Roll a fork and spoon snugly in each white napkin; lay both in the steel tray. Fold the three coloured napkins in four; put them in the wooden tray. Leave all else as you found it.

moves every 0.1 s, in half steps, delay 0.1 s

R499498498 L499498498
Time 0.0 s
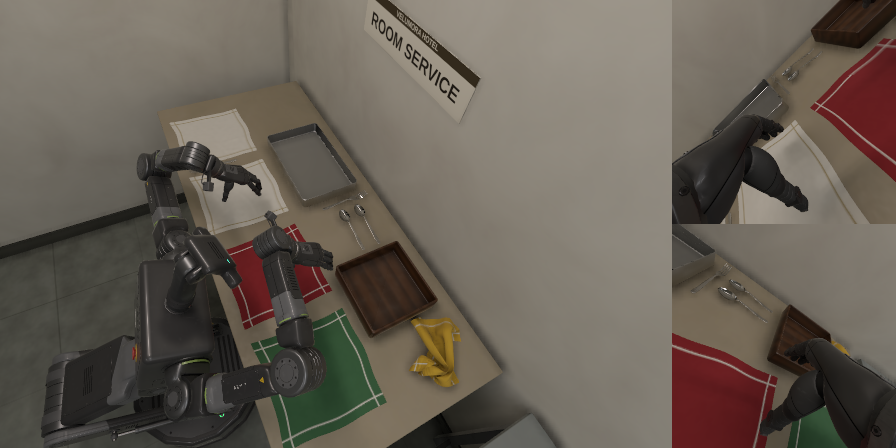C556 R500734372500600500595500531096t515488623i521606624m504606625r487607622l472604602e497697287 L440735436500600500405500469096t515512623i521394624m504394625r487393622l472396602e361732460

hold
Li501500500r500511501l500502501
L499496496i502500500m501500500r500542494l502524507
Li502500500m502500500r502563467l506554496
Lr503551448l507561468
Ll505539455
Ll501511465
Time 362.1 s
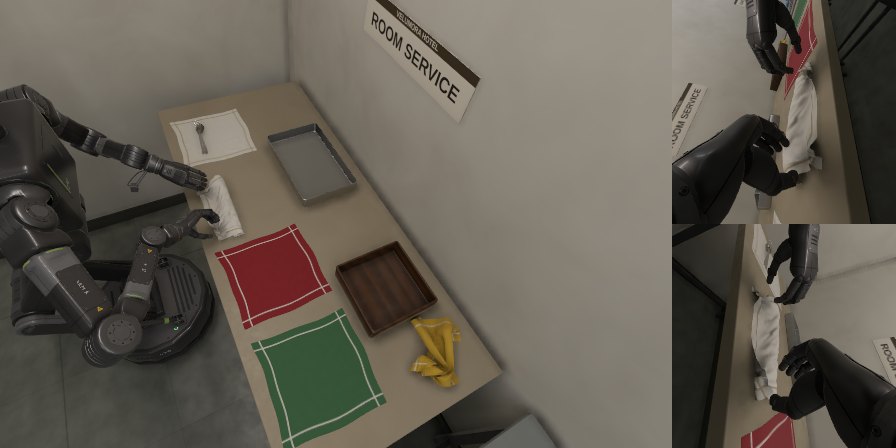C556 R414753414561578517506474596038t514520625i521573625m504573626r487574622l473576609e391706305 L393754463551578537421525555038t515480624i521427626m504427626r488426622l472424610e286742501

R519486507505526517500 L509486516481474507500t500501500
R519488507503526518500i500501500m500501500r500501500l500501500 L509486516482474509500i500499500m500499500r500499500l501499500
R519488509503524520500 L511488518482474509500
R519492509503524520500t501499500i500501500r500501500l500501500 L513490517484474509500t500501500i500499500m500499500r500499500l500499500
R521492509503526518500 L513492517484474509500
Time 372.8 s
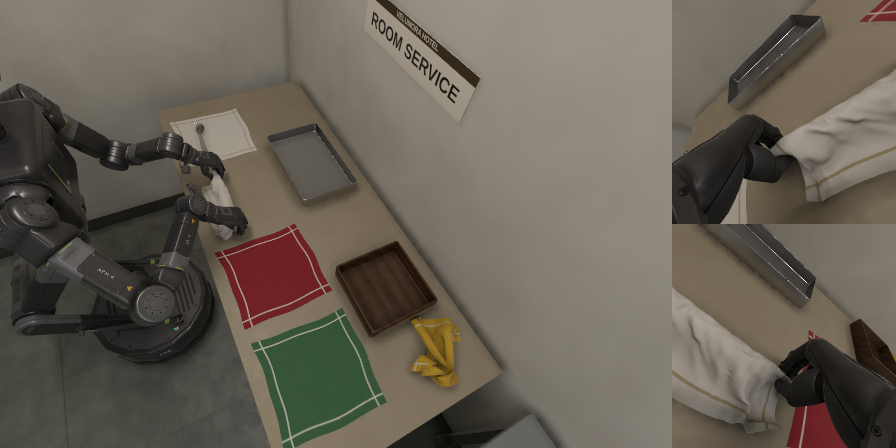C556 R433759420500600500590500543000t517544623i522559625m504558625r487553622l472555609e401719331 L405759476500600500410500457000t517454622i522441626m504445624r487447622l472446609e315745486

R500468500 L499470502e514486521
R501470502 L500470500l501501500e515486519
R498474501 L498474501e514490513
R498480501 L498480501
R498488501
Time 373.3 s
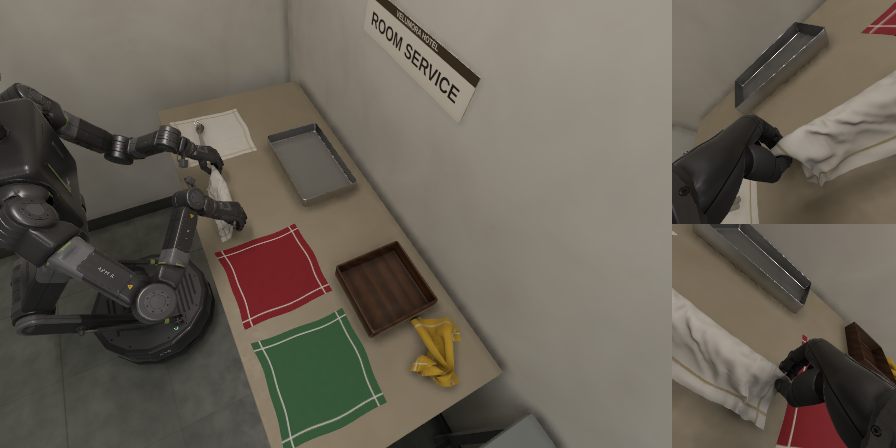C556 R433752420500600500590500543000t517544623i522559625m504558625r487553622l472555609e403717331 L405752476500600500410500457000t516454622i520441626m504445624r487448622l473446609e319742491

hold
hold
hold
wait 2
R499490502 L501488502
R502480506501498498500 L504476507501500498500
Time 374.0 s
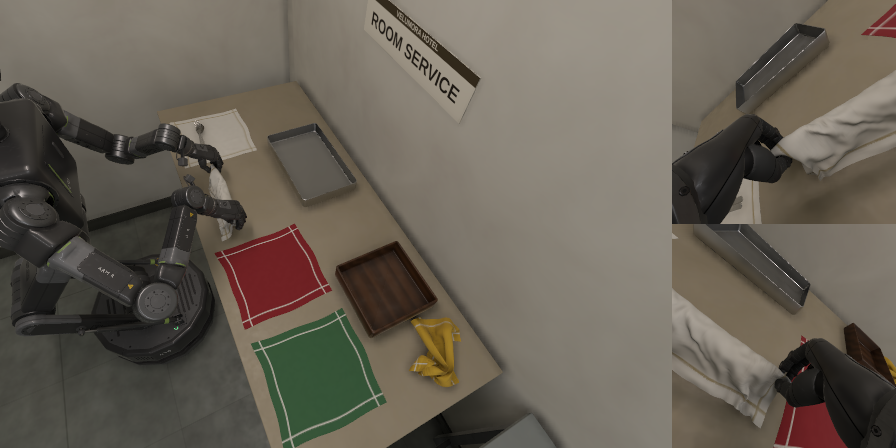C556 R433751420500600500590500543000t517544623i522559625m504558625r487553622l472555609e403716332 L405751476499600500410500457000t516454622i520441626m504445624r487448622l473447609e319742491

R509468512 L510464514503500495500
R517460518503500495500 L515460519503500495500
R526456526502500493500 L526458526502500493500
R534460532502500493500 L534460532502500493500
R539466537502500493500 L541464534502500493500
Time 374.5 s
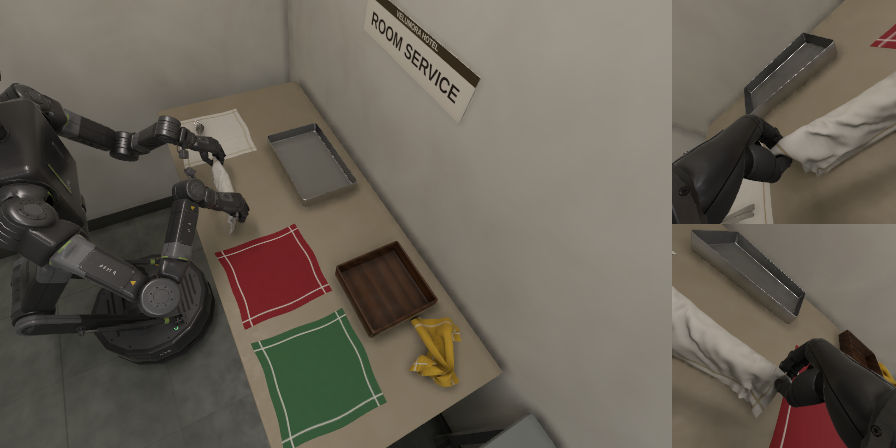C556 R437743424503600501590497544000t517544622i522559625m504558625r487553622l472555609e406715335 L409743480503600502410504457000t516454622i520441626m504445624r487448622l473447609e324739493

R544470538504500493500 L544468538502498493500
R545474537504500493500e518486535 L546476539502498493500
R547478537504500493500e516484535 L545480537502500493500
R548482539502500493500 L547482537504500493500
R548486539502500493500 L548484539504500493500
